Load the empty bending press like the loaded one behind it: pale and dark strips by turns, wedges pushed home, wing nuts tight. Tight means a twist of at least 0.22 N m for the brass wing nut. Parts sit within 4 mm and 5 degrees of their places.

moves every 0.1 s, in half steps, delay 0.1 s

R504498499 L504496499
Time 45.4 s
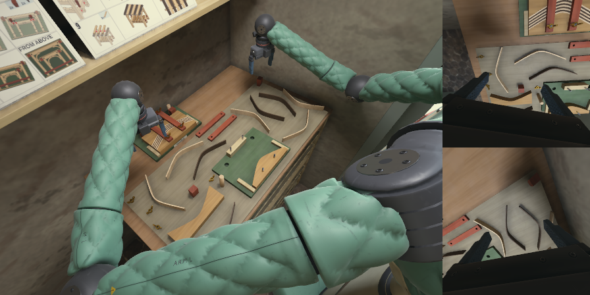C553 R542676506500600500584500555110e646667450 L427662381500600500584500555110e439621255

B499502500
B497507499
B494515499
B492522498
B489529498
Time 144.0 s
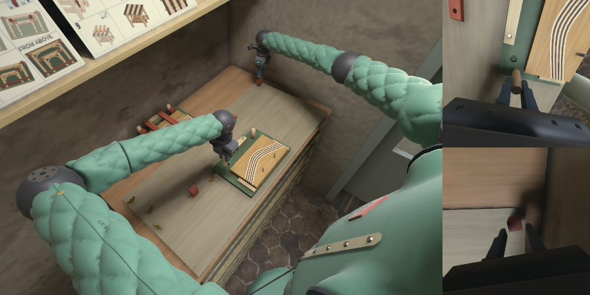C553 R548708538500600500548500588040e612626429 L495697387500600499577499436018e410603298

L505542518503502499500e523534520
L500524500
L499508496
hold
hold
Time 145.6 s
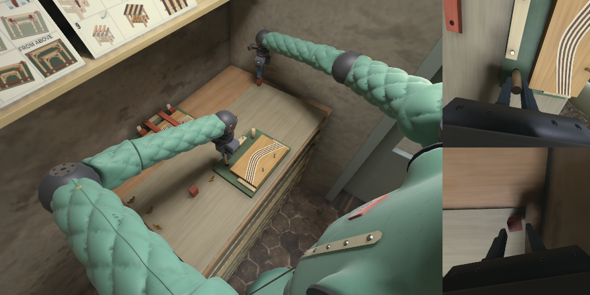C553 R548708538500600500548500588040e612626429 L496705391501600500577499436018e414608303

L499516496
L499520496
L501520496
L501518496
L501512498
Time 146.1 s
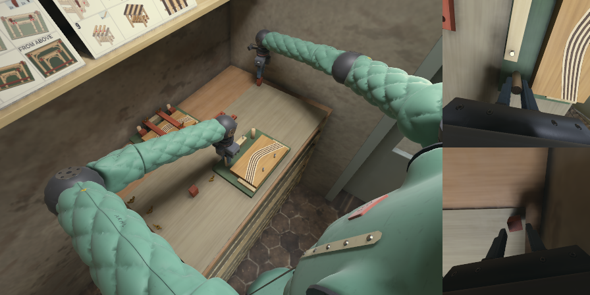C553 R548707538500600500548500588040e613626429 L496711391501600500577500436018e415611303

L501506498
hold
hold
L499504497498500499521
hold
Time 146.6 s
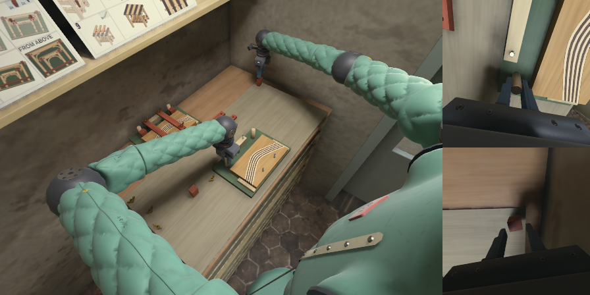C553 R548707538500600500548500588040e612626429 L496711391500600500577500436018e416612303

hold
hold
hold
hold
L501484496
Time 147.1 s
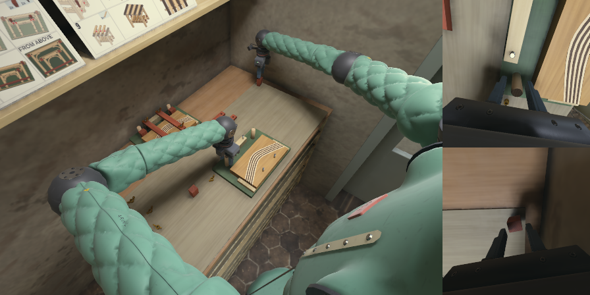C553 R548708538500600500548500588040e612626429 L496713391501600499577499436039e416613304

L501462496e501484509
L496446492502500501500e494472505
L490442486502502501500
L477454474502522501500
L462476461500554500500
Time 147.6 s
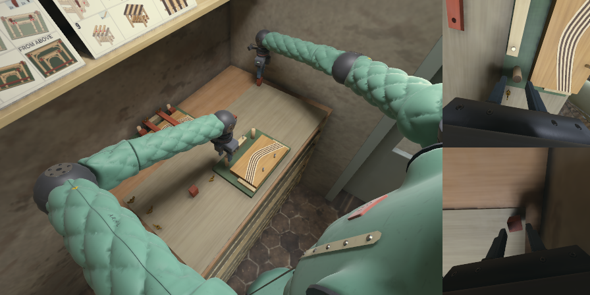C553 R548708538500600500548500588040e613626429 L495702390500600500575500434039e413606302

L447492448500576500500e468474461
L440498439500584500500e464470453
L436498432500588500500e464474447
L436500432500586500500e465472445
L435498433500586500500
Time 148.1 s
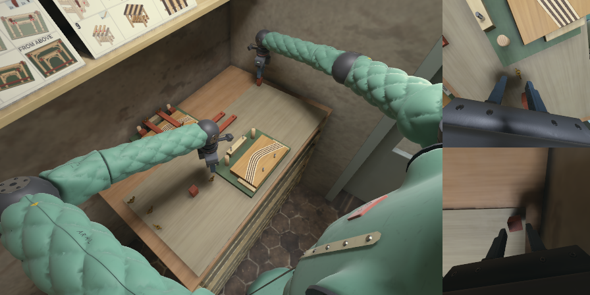C553 R548707538500600500548500588040e613626429 L480701375500600500514500401039e403598289

L435498433499586502500
L438500437499586502500
L448500446500584500500e482478459
L459510458498566499500
L472528470500534500500
